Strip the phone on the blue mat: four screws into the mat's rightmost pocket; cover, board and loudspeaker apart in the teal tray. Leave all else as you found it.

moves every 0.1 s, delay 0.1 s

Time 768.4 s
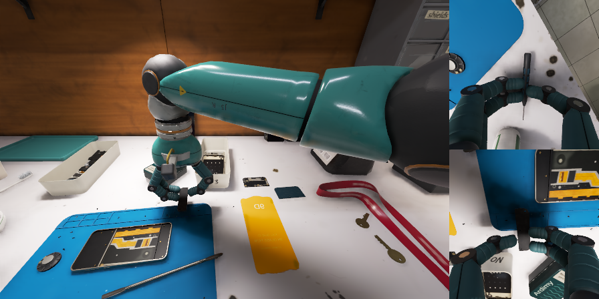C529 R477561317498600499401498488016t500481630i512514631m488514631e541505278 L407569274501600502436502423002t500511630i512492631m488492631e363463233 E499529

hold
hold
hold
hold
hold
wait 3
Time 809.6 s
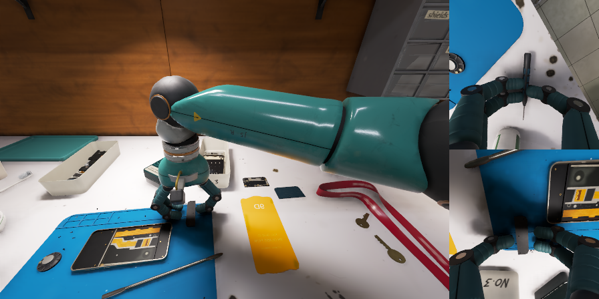C529 R481568311498600500401498488027t500477630i512521631m488521631e548511275 L407569274501600502436502423002t500512630i512492631m488492631e363463233 E499529

hold
R500502500
hold
hold
hold
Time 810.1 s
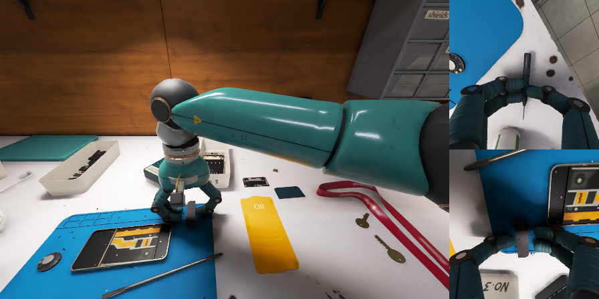C529 R481569311498600499401498488027t500477630i512521631m488521631e548511275 L407569274501600502436502423002t500512630i512492631m488492631e363463233 E499529

Rt500507500i500495500m500494500
hold
Ri500495500
Rt500498499i500495499m500494499
Rt500497500i500495500m500494500
Rt500497500i500495500m500494500
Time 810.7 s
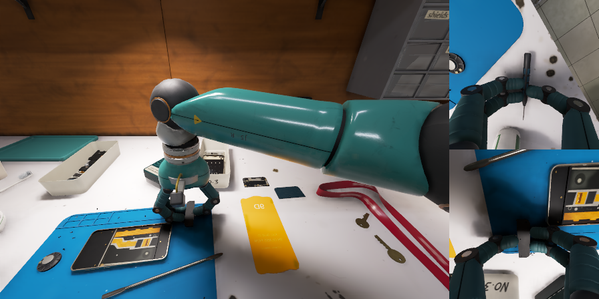C529 R481569311498600499401498488015t500482629i512515631m488514631e548511275 L407569274501600502436502423002t500512630i512492631m488492631e363463233 E499529

Ri500495500m500500499
Ri500495500m500501500
Ri500495500m500502500
Ri500498500
Rt500504499i500499499m500498499
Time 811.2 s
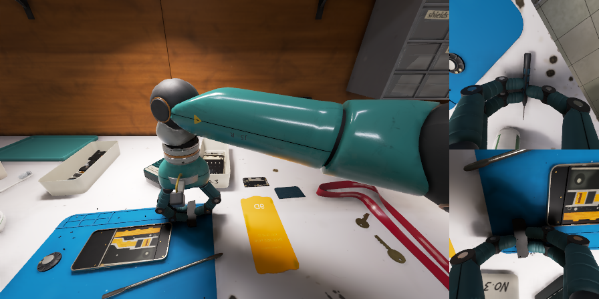C529 R481569311498600499401498488013t500480630i512509631m488512631e548511275 L407569274501600502436502423002t500512630i512492631m488492631e363463233 E499529

Rt500505498i500499498
Rt500506498i500498498m500497499
hold
Rt500504499i500496498
hold
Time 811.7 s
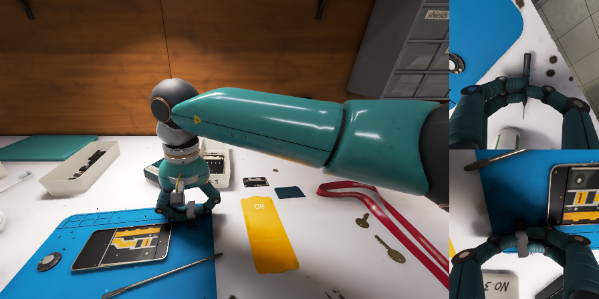C529 R481569311498600499401498488012t500482630i512511631m488512631e548511275 L407569274501600502436502423002t500512630i512492631m488492631e363463233 E499529

hold
hold
hold
hold
hold
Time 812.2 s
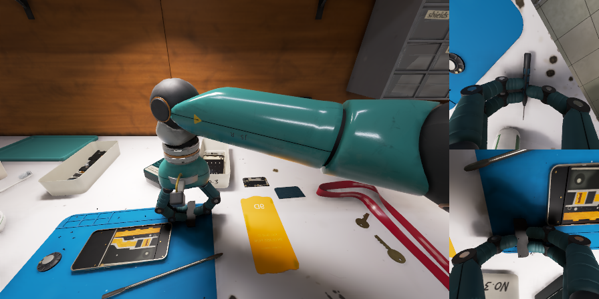C529 R481569311498600499401498488012t500482630i512511631m488512631e548511275 L407569274501600502436502423002t500512630i512492631m488492631e363463233 E499529

hold
R500498500
R499495501
R495492504
R491489508
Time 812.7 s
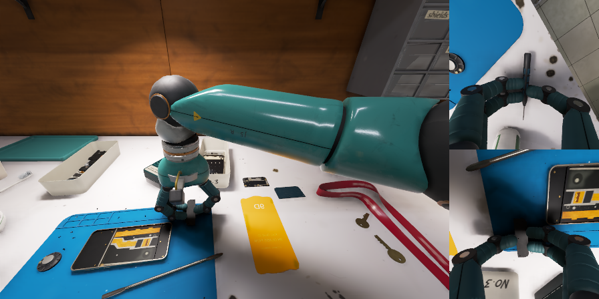C529 R480567311498600500401498488012t500482630i512511631m488511631e548511275 L407569274501600502436502423002t500512630i512492631m488492631e363463233 E499529

R489488510
R490489510
R494494505
R498498502
hold
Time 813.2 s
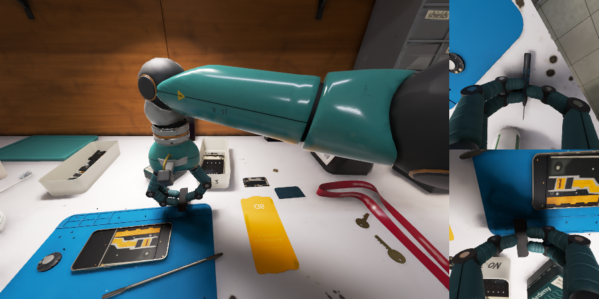C529 R476563315498600499401498488012t500482630i512511631m488511631e542505277 L407569274501600502436502423002t500512630i512492631m488492631e363463233 E499529

hold
R503498498500486500500
R506497495500472500500
R508497494500467500500
R508498493500466500500
R509498493500466500500
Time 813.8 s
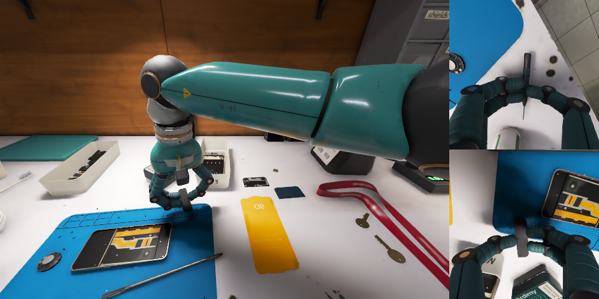C529 R478562313498600499410498456012t500482630i512511631m488511631e545505279 L407569274501600502436502423002t500512630i512492631m488492631e363463233 E499529

R509498492500466500500
R510499491500467499500e513500502
R511499491500467499500
R512500490499466500500
R512499490499466500500
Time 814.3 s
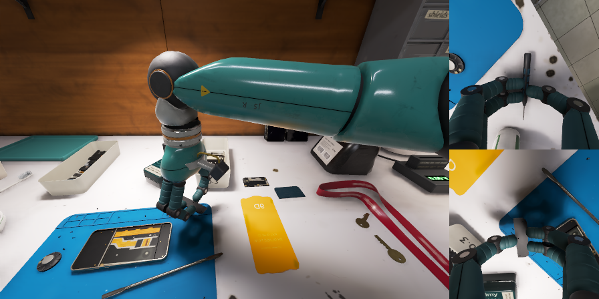C529 R483561309499600499454498411012t500482630i512511631m488511631e553504281 L407569274501600502436502423002t500512630i512492631m488492631e363463233 E499529

R512499490500466500500
R512499489500466500500
R513500489500467500500
R514500489500467500500
R514500488499466499500
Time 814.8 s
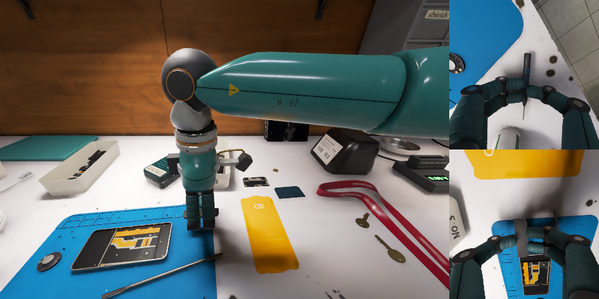C529 R490560303500600498516498401012t500482630i512511631m488511631e562501282 L407568274501600502436502423002t500512630i512492631m488492631e363463233 E499529

R514500488499466499500
R514500488500466500500
R514500488500466500500
R514500488499467500500
R514501488499467500500
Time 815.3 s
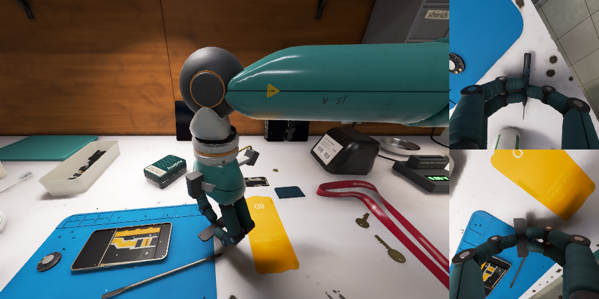C529 R498560297501600499572498430012t500482630i512511631m488511631e570497283 L407568274501600502436502423002t500512630i512492631m488492631e363463233 E499529

R514501488500466500500
R514501488500466500500
R515501488499467500500
R514501488499467500500
R514501489500466500500
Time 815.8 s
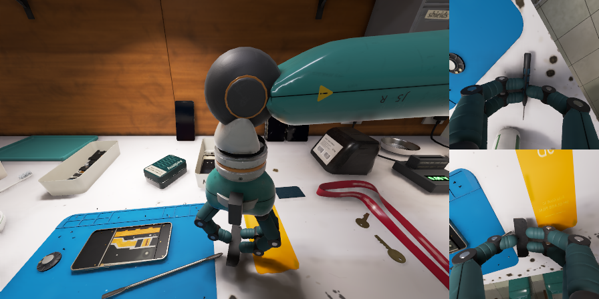C529 R505561290502600499599498486012t500482630i512511631m488511631e579493283 L407568274501600502436502423002t500512630i512492631m488492631e363463233 E499529

R514501489500466500500
R513501489500466500500
R513502489500466500500
R513502490499467500500
R512501490499467500500
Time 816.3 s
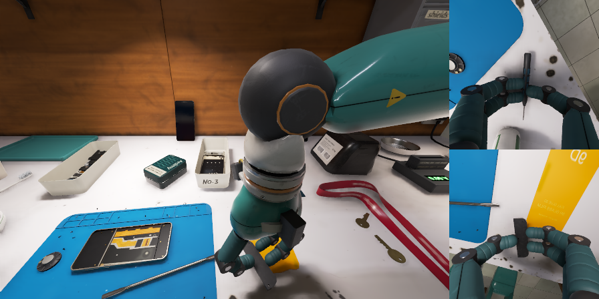C529 R513561284502600501587498548012t500482630i512511631m488511631e586489283 L407568274501600502436502423002t500512630i512492631m488492631e363463233 E499529

R511501490500466500500
R511502491500466500500
R510502491500466500500
R510502492500467500500
R509502492500467500500
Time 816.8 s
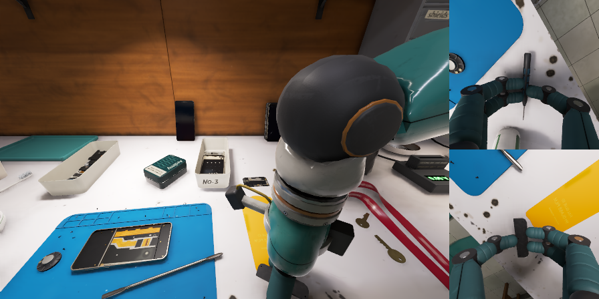C529 R519562279501600502542498591012t500482630i512511631m488511631e591484282 L407568274501600502436502423002t500512630i512492631m488492631e363463233 E499529

R509503493500466500500
R508504494500466500500
R506504494500469500500
R504502497500480500500
Rt500504497
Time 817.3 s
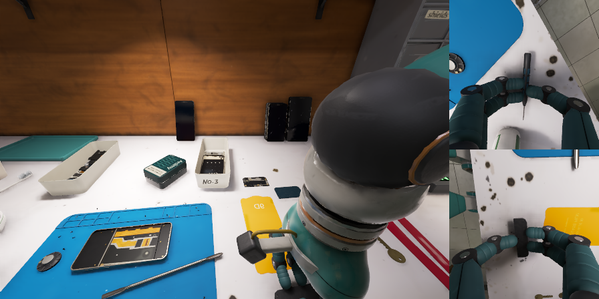C529 R523564276500600502481498598012t500482630i512511631m488511631e593480282 L407568274501600502436502423002t500512630i512492631m488492631e363463233 E499529

R500500500
hold
R498501499
R491505496
R485510494
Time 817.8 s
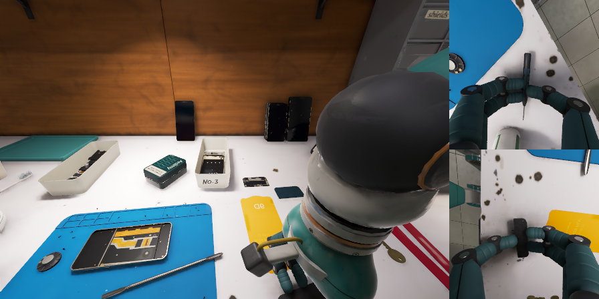C529 R523564275500600502475498597012t500482630i512511631m488511631e593480282 L407568274501600502436502423002t500512630i512492631m488492631e363463233 E499529

R489511496
R496508499
R500504500
hold
hold
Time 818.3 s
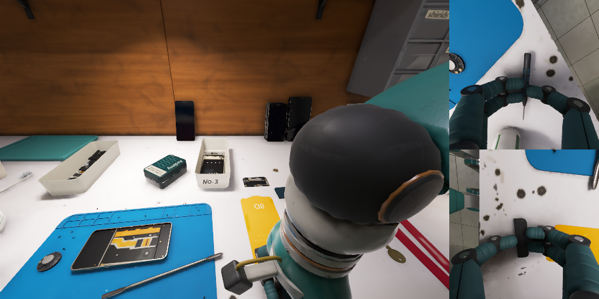C529 R519569274500600502475498597012t500482630i512511631m488511631e589484283 L407568274501600502436502423002t500512630i512492631m488492631e363463233 E499529

hold
R500501500
R500503500
R500504500
R500504500
R500500500
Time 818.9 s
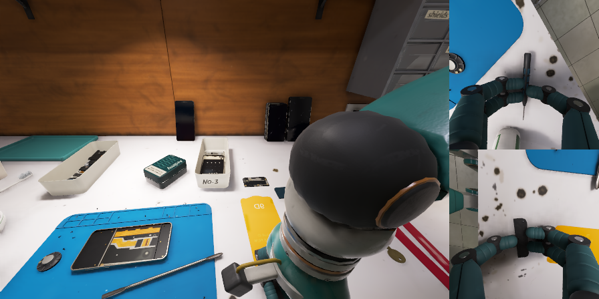C529 R519570274500600502475498597012t500481629i512511631m488511631e589484283 L407568274501600502436502423002t500512630i512492631m488492631e363463233 E499529

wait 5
Rt500503499i500497499m500499500
Rt500501500i500499500
Rt500499500i500501500m500501500
Rt500497500i500503500m500503500
Rt500496500i500504500m500504500
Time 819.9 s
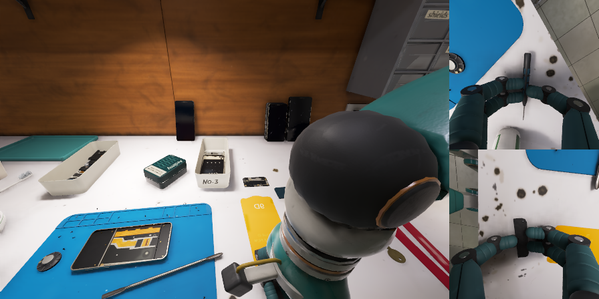C529 R519570274500600502475498597013t500481630i512511631m488511631e589484283 L407568274501600502436502423002t500512630i512492631m488492631e363463233 E499529

Rt500492500i500512500m500511500
Rt500495500m500510500
Rt500498500
hold
hold
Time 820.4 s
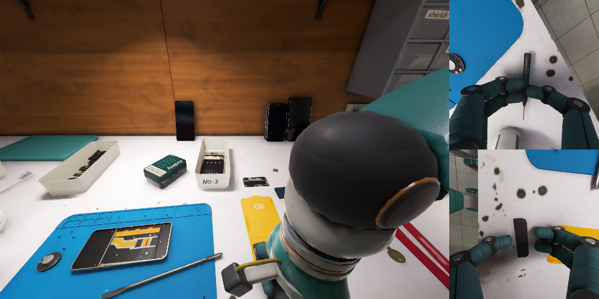C529 R519570274500600502475498597031t500475630i512523631m488523631e589484283 L407568274501600502436502423002t500512630i512492631m488492631e363463233 E499529

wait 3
R500499500
R501498500
R504498501
R507499501
R509500501
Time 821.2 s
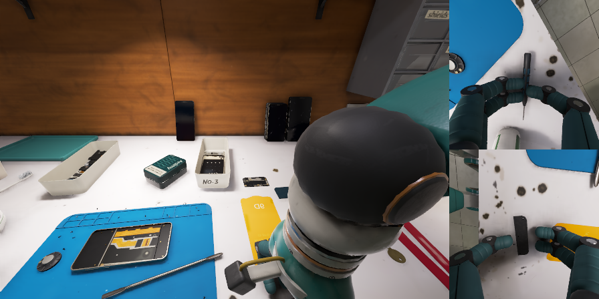C529 R520569274500600502475498597031t500475630i512523631m488523631e590484283 L407568274501600502436502423002t500512630i512492631m488492631e363463233 E499529

R508500501
hold
hold
hold
R500501500
R500502500
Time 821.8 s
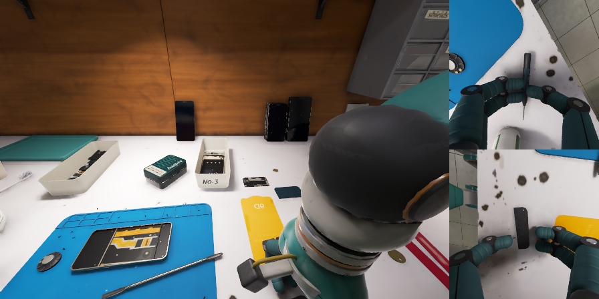C529 R523569274500600502475498597031t500475630i512523631m488523631e592483282 L407568274501600502436502423002t500512630i512492631m488492631e363463233 E499529

R500503500
R500503500
R500503500
R500503500
R500500500
Ri500501500
hold
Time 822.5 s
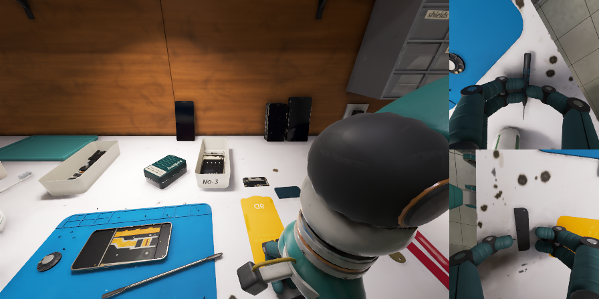C529 R523570274500600502475498597031t500476629i512523631m488523631e592484282 L407569274501600502436502423002t500512630i512492631m488492631e363463233 E499529

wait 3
Rt500505500i500495500m500495500
hold
Ri500495500m500495500
Rt500503500i500495500m500495500
Ri500495500m500495500
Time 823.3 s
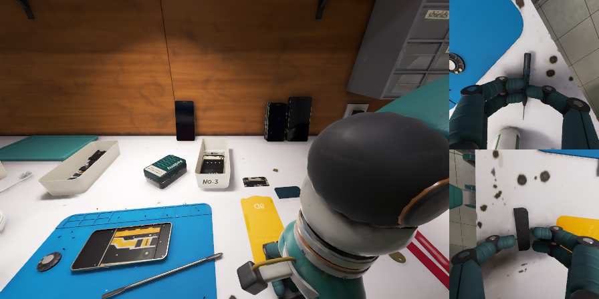C529 R523570274500600502475498597022t500480629i512519631m488518631e592484282 L407568274501600502436502423002t500512630i512492631m488492631e363463233 E499529

Rt500502500i500495500m500495500
Rt500503500i500495500m500495500
Rt500499500i500499500m500499500
Rt500501499i500499499m500498499
hold
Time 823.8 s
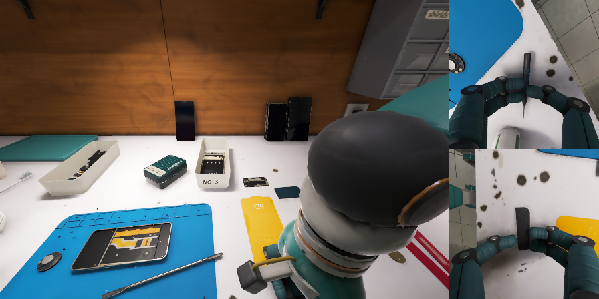C529 R523570274500600502475498597017t500481630i512515631m488514631e592483282 L407568274501600502436502423002t500512630i512492631m488492631e363463233 E499529

Rt500503499i500498499m500498499
hold
Rt500503499
hold
Rm500498499
hold
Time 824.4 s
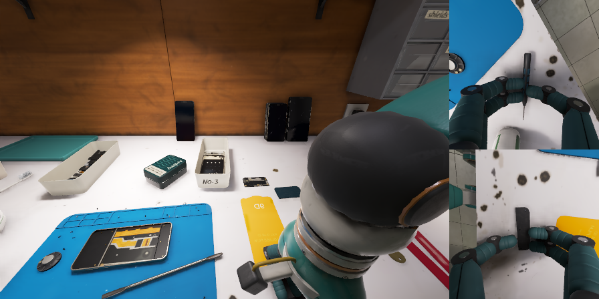C529 R523570274500600502475498597016t500481630i512514631m488514631e592484282 L407568274501600502436502423002t500512630i512492631m488492631e363463233 E499529

Li500504498m500504498
hold
hold
hold
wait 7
Rt500503498
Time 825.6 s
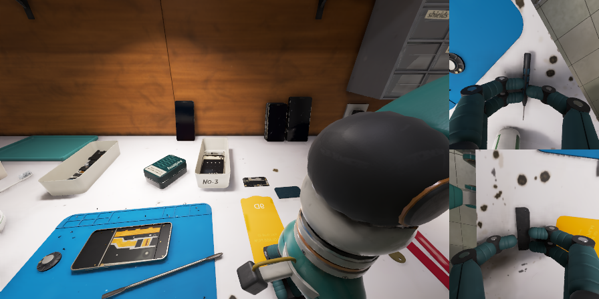C529 R523570274500600502475498597016t500481630i512514631m488514631e592484282 L407568274501600502436502423002t500511630i512492631m488492631e363463233 E499529

Ri500499500
hold
hold
hold
hold
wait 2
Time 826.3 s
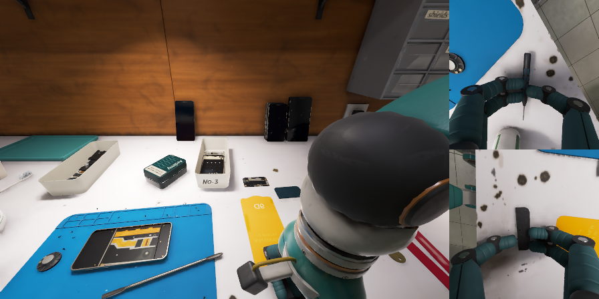C529 R523570274500600502475498597016t500481630i512514631m488514631e592484282 L407568274501600502436502423002t500511630i512492631m488492631e363463233 E499529

hold
hold
hold
hold
hold
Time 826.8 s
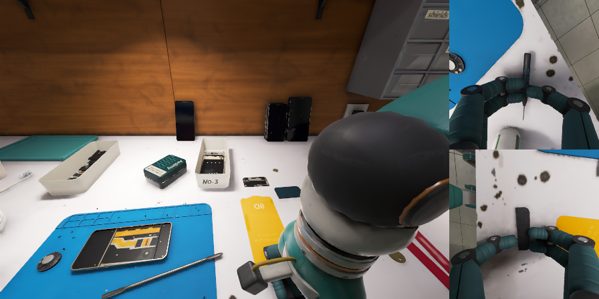C529 R523570274500600502475498597016t500481630i512514631m488514631e592484282 L407568274501600502436502423002t500511630i512492631m488492631e363463233 E499529

hold
hold
hold
hold
hold
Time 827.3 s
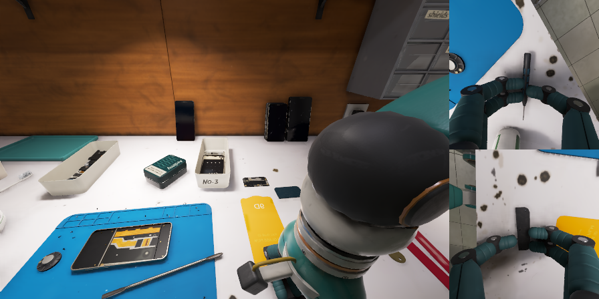C529 R523570274500600502475498597016t500481630i512514631m488514631e592484282 L407568274501600502436502423002t500511630i512492631m488492631e363463233 E499529

hold
hold
hold
hold
hold
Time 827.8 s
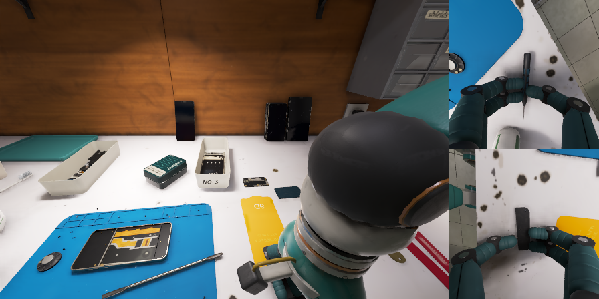C529 R523570274500600502475498597016t500481630i512514631m488514631e592484282 L407568274501600502436502423002t500511630i512492631m488492631e363463233 E499529

hold
hold
hold
hold
hold
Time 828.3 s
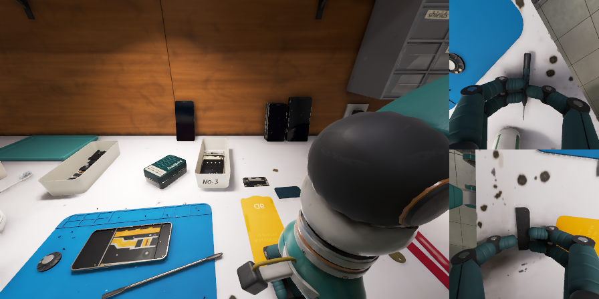C529 R523570274500600502475498597016t500481630i512514631m488514631e592484282 L407568274501600502436502423002t500511630i512492631m488492631e363463233 E499529

hold
hold
R500497500
R500494500
R500489500
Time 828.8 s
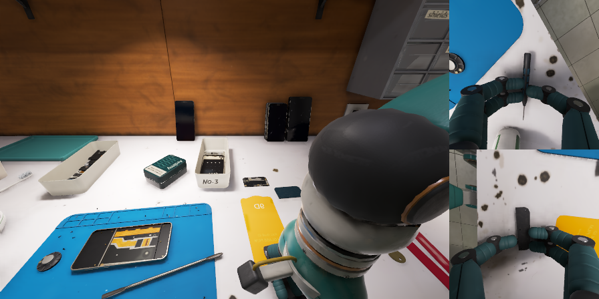C529 R523569274500600502475498597016t500481629i512514631m488514631e592483282 L407568274501600502436502423002t500511630i512492631m488492631e363463233 E499529

R500487500
R500491500
hold
hold
hold
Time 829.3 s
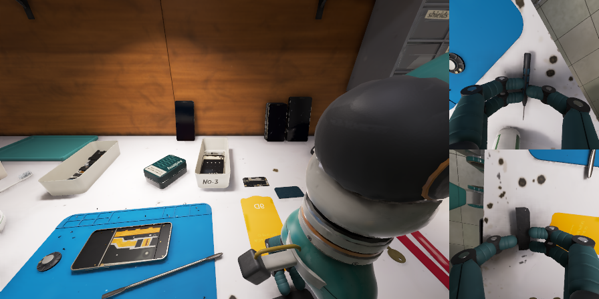C529 R523565274500600502475498597016t500481629i512514631m488514631e593480282 L407568274501600502436502423002t500511630i512492631m488492631e363463233 E499529

hold
R495497506500511500500
R490495513500523500500
R486495518500528500500
R484496520500528500500
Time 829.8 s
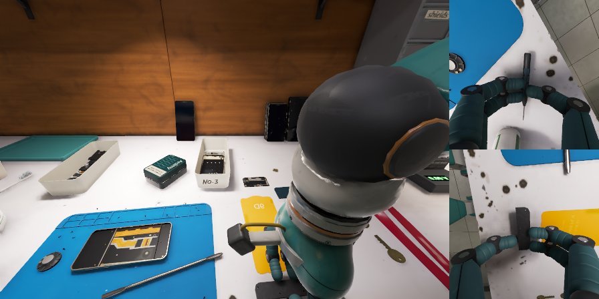C529 R520564278500600502497498600016t500481629i512514631m488514631e592481283 L407568274501600502436502423002t500511630i512492631m488492631e363463233 E499529

R482496522500528500500
R480496524500528500500
R479497525500528500500
R479497527500528500500
R479497527501528500500
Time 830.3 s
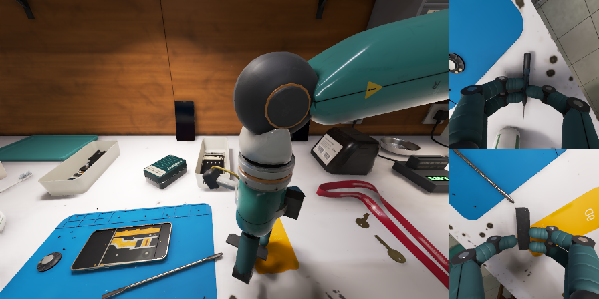C529 R510562290501600501548498588016t500481629i512514631m488514631e583485285 L407568274501600502436502423002t500511630i512492631m488492631e363463233 E499529

R479498527501528500500
R479499526501528500500
R480499525501528500500
R481500523500528500500
R483500521500528501500
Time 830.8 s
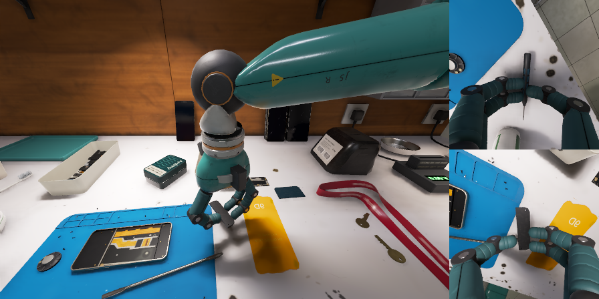C529 R499561304502600501586498551016t500481629i512514631m488514631e570487287 L407568274501600502436502423002t500511630i512492631m488492631e363463233 E499529

R486502518501527501500
R488503515501525500500
R493502508501516500500
R498500503501506500500
hold
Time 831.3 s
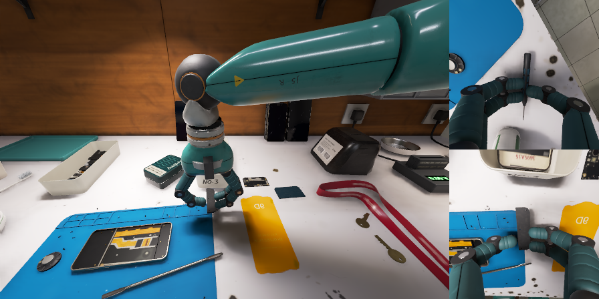C529 R492561312502600500599498513016t500481629i512514631m488514631e561489287 L407568274501600502436502423002t500511630i512492631m488492631e363463233 E499529

hold
hold
hold
hold
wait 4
Rm500497499
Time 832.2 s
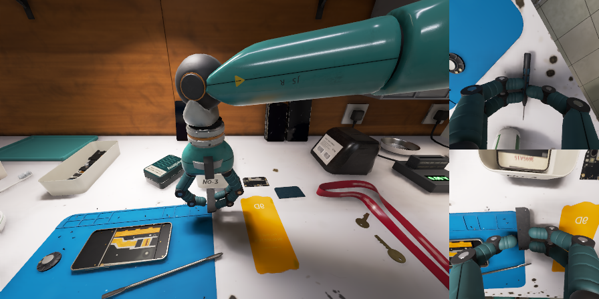C529 R493561312502600501599498513016t500481629i512514631m488514631e561489287 L407568274501600502436502423002t500511630i512492631m488492631e363463233 E499529

hold
hold
hold
hold
hold
hold
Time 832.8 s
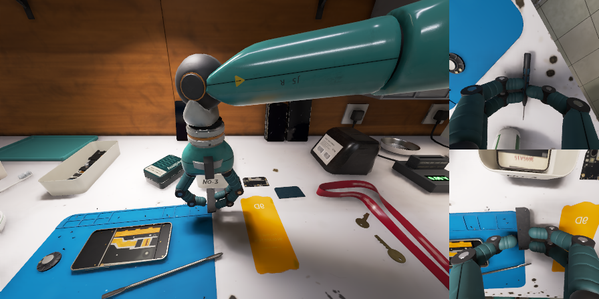C529 R493561312502600501599498513016t500481629i512514631m488514631e561489287 L407568274501600502436502423002t500511630i512492631m488492631e363463233 E499529

hold
hold
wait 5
Rt500502499
hold
hold
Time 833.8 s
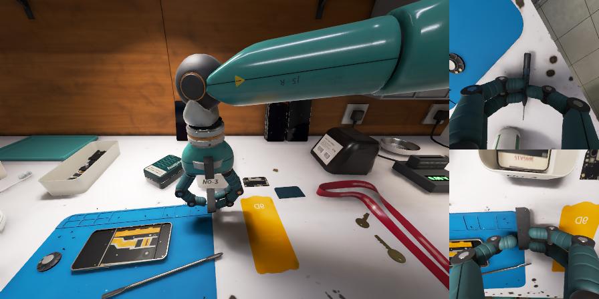C529 R493561312502600501599498513016t500481629i512514631m488514631e561489287 L407568274501600502436502423002t500511630i512492631m488492631e363463233 E499529

hold
hold
hold
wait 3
Rm500497498
hold
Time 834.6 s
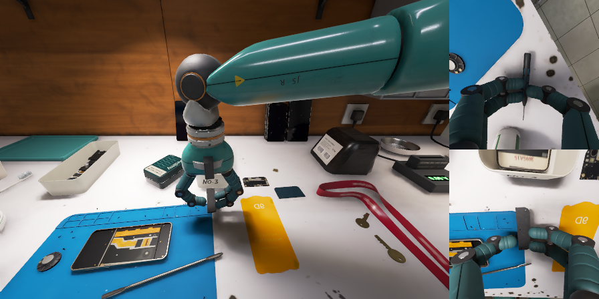C529 R493561312502600501599498513016t500481629i512514631m488514631e561489287 L407568274501600502436502423002t500511630i512492631m488492631e363463233 E499529

hold
hold
hold
hold
hold
